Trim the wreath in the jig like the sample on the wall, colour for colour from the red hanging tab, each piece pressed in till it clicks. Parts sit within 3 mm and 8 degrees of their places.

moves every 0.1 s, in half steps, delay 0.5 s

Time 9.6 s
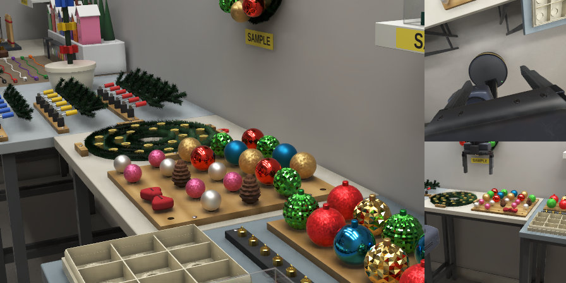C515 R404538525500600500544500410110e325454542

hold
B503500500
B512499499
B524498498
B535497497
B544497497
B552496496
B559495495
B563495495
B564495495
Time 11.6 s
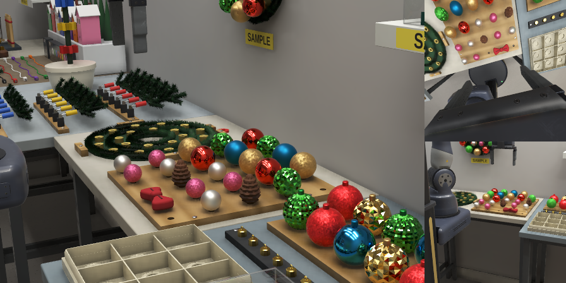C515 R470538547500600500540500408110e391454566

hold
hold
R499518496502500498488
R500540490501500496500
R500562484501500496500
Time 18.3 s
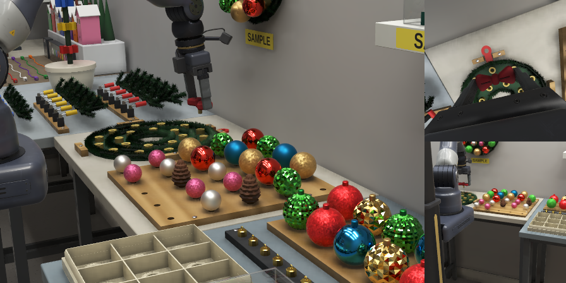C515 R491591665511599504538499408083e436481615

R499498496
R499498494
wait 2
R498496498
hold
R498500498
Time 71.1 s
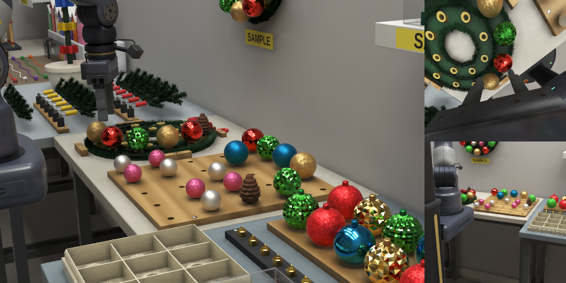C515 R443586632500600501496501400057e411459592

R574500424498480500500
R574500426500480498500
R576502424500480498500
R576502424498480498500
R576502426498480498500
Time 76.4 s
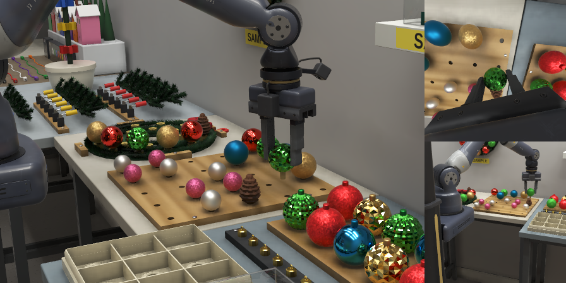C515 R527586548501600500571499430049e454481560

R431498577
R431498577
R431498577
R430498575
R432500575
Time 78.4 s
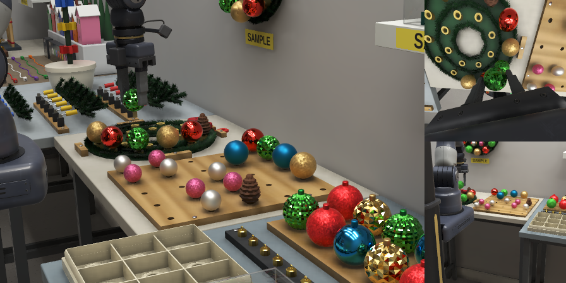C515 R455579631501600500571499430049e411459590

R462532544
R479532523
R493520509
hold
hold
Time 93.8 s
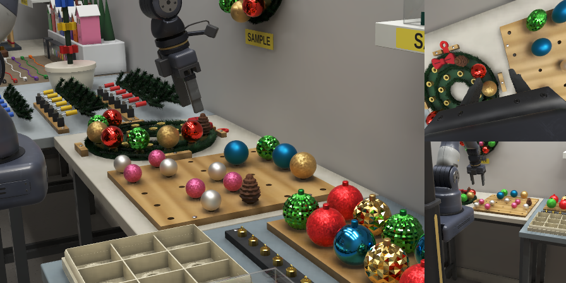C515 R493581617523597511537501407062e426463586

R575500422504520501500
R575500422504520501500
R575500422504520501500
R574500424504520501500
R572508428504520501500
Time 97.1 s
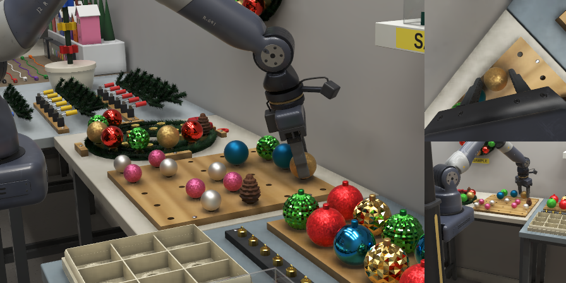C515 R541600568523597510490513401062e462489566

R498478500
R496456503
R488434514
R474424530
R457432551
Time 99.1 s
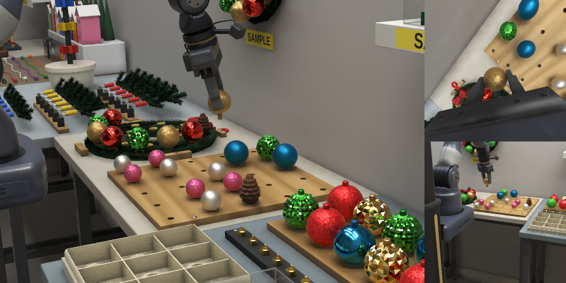C515 R501579618524597510489512401049e431465586

R434500583
R434500583
R431500581
R433500581
R434504583
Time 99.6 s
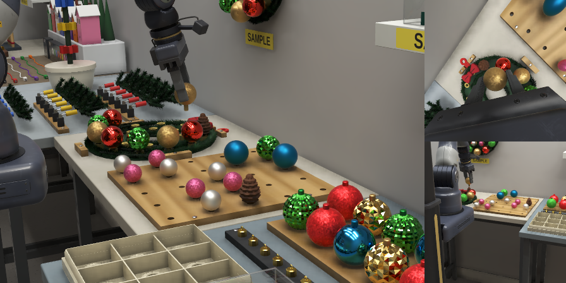C515 R483578642524597510489513401049e422464595

R435510581
R438518574
R447524565
R462532546
R480534525
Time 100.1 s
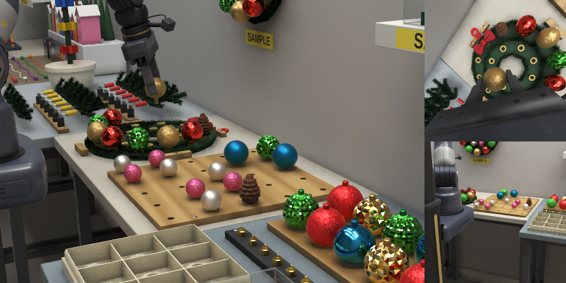C515 R464579665523597510489513401049e415465606

R491520509
hold
hold
hold
hold
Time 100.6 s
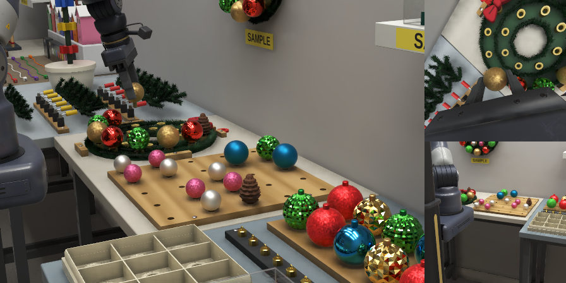C515 R450586683523597510489513401049e411471619

hold
R501500496
hold
R501498496
hold
R500498498
hold
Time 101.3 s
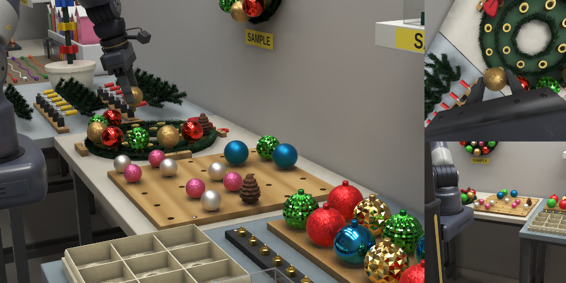C515 R450588683523597510489513401049e411473620

R500510498
R500532498
R500542498
R500538498
R500530498
R500528498
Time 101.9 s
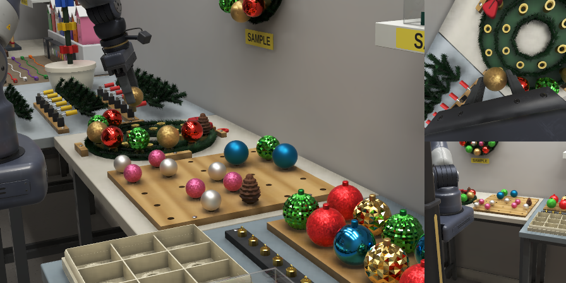C515 R450588683523597510489513401049e412473620

R500522498
R502510498
R502502498
R500494498
R500490498
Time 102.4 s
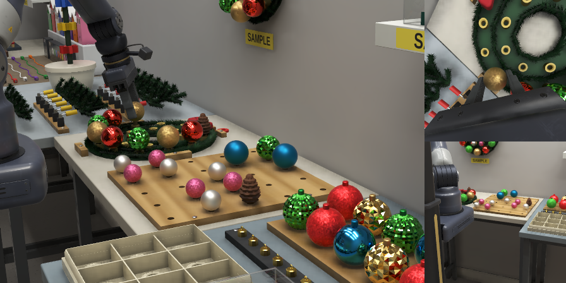C515 R450599683523597510489513401049e414478626

R500490498
hold
hold
R500500498
R500502498498498498508
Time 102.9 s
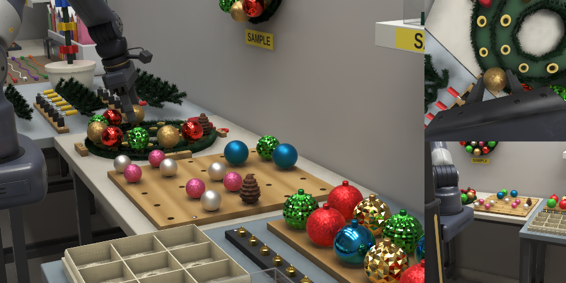C515 R450599683523597511489513402049e414478626

R500502498
hold
hold
R499496496
R499480496
R503460493
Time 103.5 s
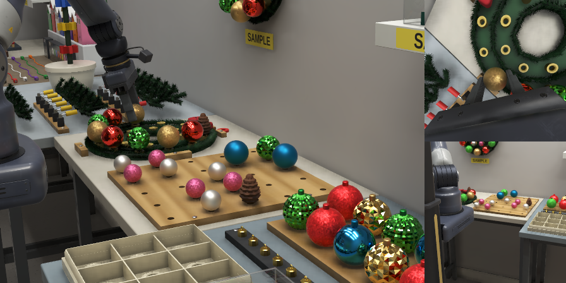C515 R450599683523597510490513401057e414478626

R519448477500502502500
R538446456
R558458439502504500500
R566476429502504500505
R569488423
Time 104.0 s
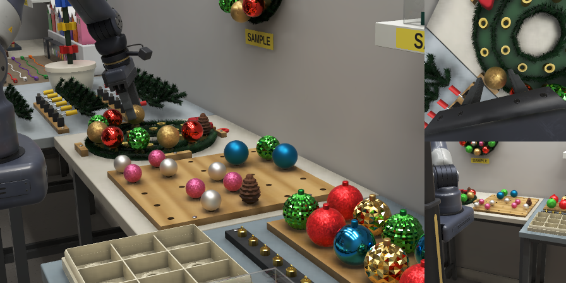C515 R450596683524597510490513401057e414477625

R569492421500502500500
R571494423500504500500
R571496423500504500500
R571500423500504500500
R569500423500504500500
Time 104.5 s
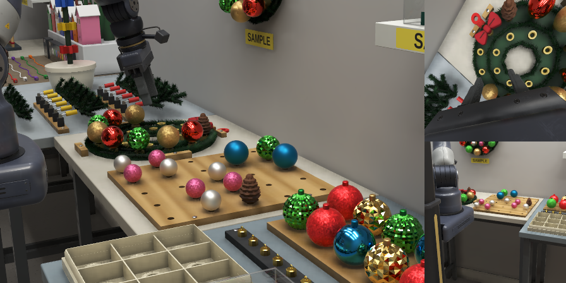C515 R465586667523597510487514402062e418469611

R569498423
R569498423500504498500
R569500423
R570500425502504500500
R569498423
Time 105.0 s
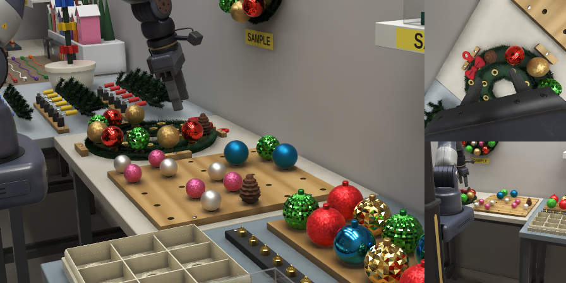C515 R483585648523597510484514402062e424467603

R569498423500504500500
R569500423
R570502425500504500500
R566504427
R559506435500504500500
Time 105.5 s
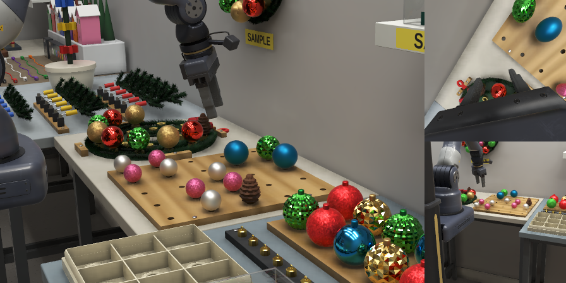C515 R504585624523597510481515403062e436469592

R545510449
R531512465500502498500
R515508482
hold
hold
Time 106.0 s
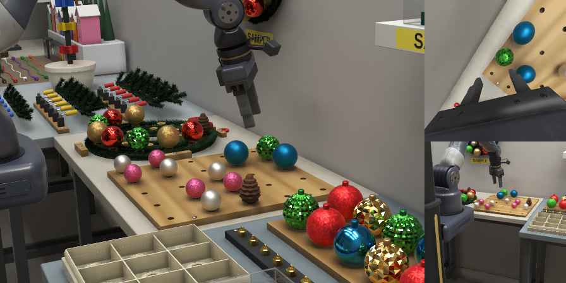C515 R521586606523597510478515404062e444473585

hold
hold
hold
R498498500
hold
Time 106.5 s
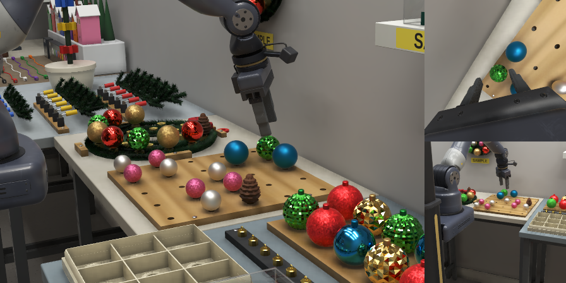C515 R527588600524597509477515404062e449477581

R498498500
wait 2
R498524498
R498548498
R500552500
R500538500
R498524498
R498514498
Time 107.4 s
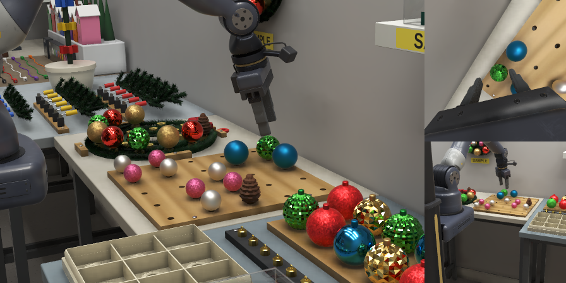C515 R527588600524597509477515404062e449477582

hold
hold
R498498500500500500484
hold
hold
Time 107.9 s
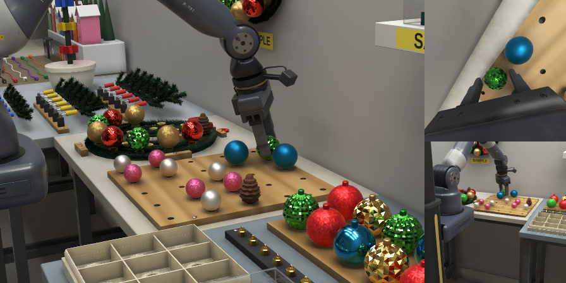C515 R527600600524597509477515404062e454482583

R500498498
R500494498
R498478498
R496458501
R490438512
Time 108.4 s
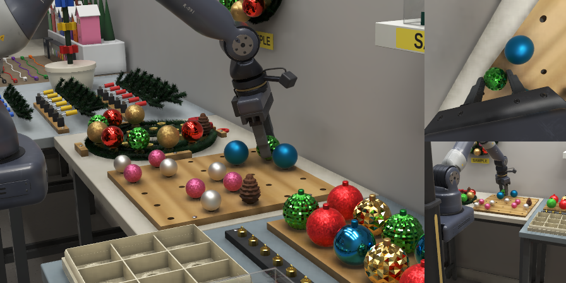C515 R527600600524597509477515404049e455483583

R480426527
R465434548
R449450566
R443466575
R441478580
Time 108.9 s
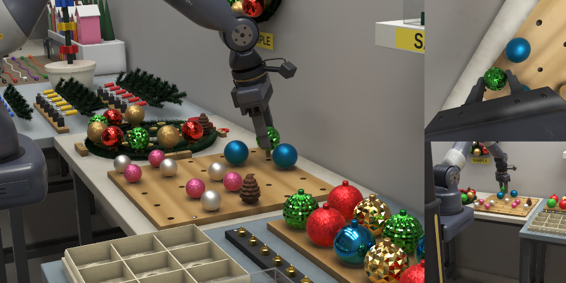C515 R527594600524597509477515404049e453480582

R441490582
R438494582
R439498580
R439498582
R439498582
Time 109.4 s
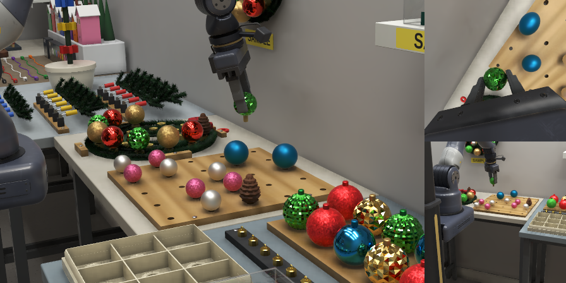C515 R513579619524597509477515404049e438470589

R439498582
R439500582502500502500
R439500580
R439500582
R441500582
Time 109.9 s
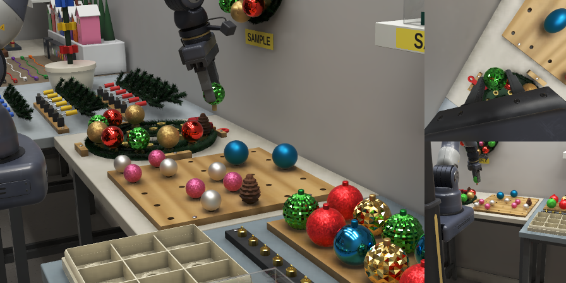C515 R497579642524597509477515404049e429468598

R441506580
R441510578
R444516573
R451524564
R466532545
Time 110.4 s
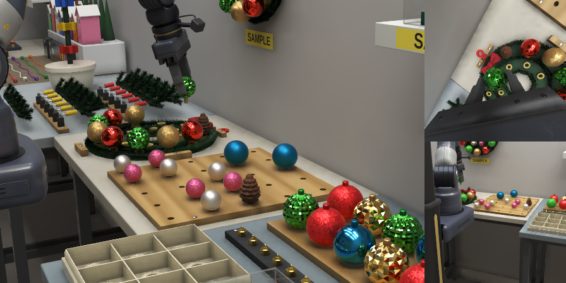C515 R480579666523597510477515404049e423470609

R481532523
R491520507
hold
hold
hold
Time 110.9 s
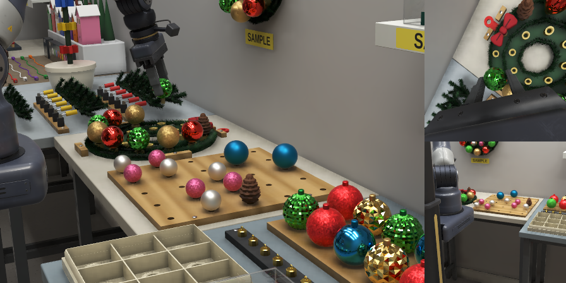C515 R467584684523597510477515404049e419474619

hold
hold
R501498496
hold
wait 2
R500520498
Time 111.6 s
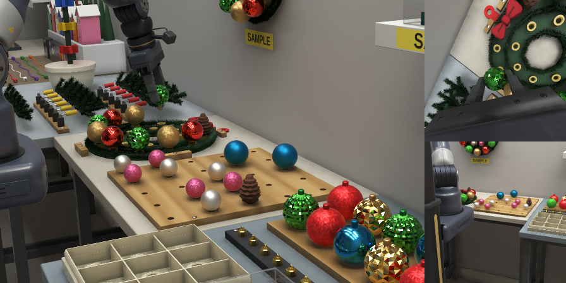C515 R466588686523597510477516404049e420477622

R500542500
R502544500
R500534498
R499528496
R500524498
R502514498
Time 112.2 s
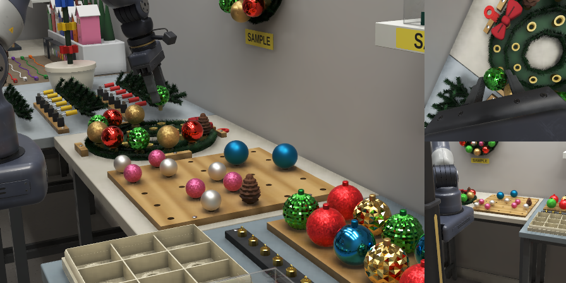C515 R466591685523597510477515404049e421479624

hold
R500498498
R500490498
hold
R499490496
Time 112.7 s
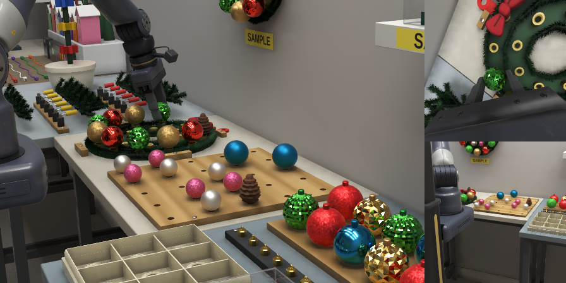C515 R466599686523597510477516404049e422482627

hold
hold
R500498498
R500500498
R500504498498500500508
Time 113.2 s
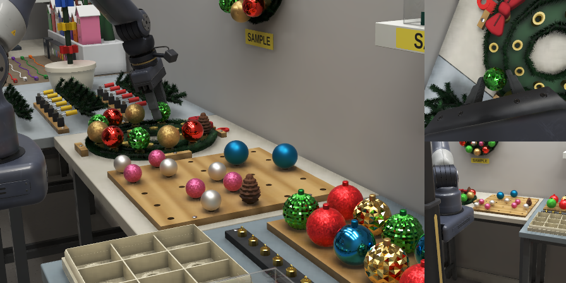C515 R466599686523597511477516404049e422482627

hold
hold
hold
R500496498
R500478498
R501458492
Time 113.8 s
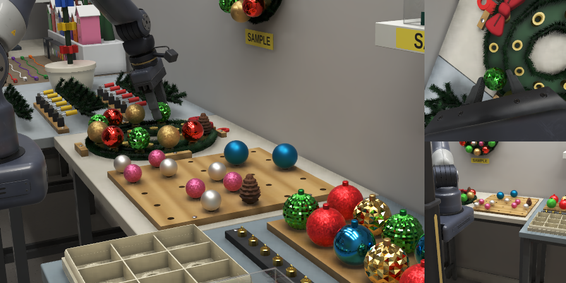C515 R466599686523597510477516404057e422482627

R509448466
R519448438498502502490
R526458415
R532474400498502502500
R533486396499504504500
R533494396497504505500
